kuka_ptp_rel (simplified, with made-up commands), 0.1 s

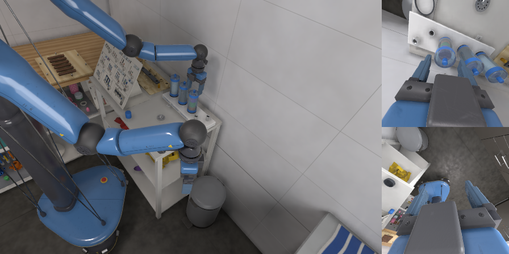R joints 9 30 85 0 -115 -9, 591 -300 266, 0 0 -100, 0 -100 0, 94. L joints 8 42 50 0 -92 -141, 661 301 187, 0 0 -100, -74 67 0, 67. Torso joints 841. Base. Camera 523 -698 931, 10 69 -72, 99 -4 11

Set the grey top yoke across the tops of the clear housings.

L: PTP_REL {A1 0.69, A2 -1.10, A3 3.76, A4 0.00, A5 -2.52, A6 0.25}
L: GRIP(44.3)
